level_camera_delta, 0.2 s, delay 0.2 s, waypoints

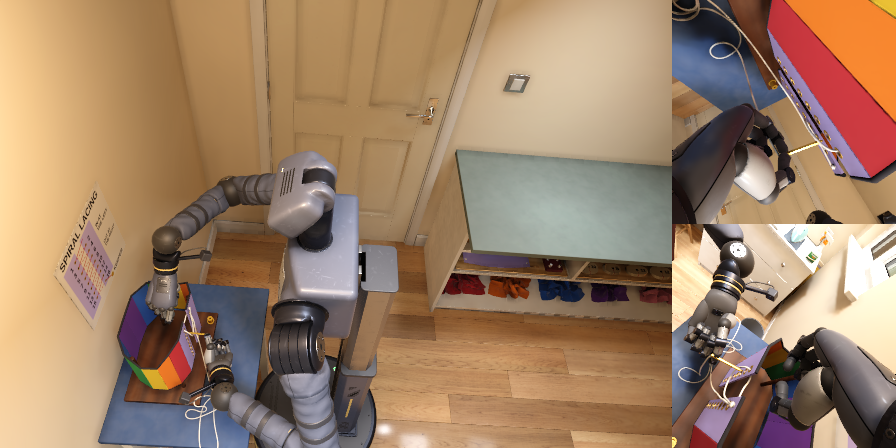R -359 1251 643, -6 100 3, -3 3 -100, 6, tips 18 32 106, 18 62 108, 6 44 74, -10 40 66, -22 39 59. L -279 1358 633, -31 -30 90, 8 -96 -28, 0, tips 17 -38 106, 19 -52 108, 6 -44 67, -10 -41 60, -21 -40 54. Base. Camera 1600, 6 79 61, 100 -7 0

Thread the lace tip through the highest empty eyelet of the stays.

R477542488503502464501t500499501i501500500m500500499r500500500l500500499 L496502495500501497500t500498499i501504497m500500500r500500499l500501501 B500500500
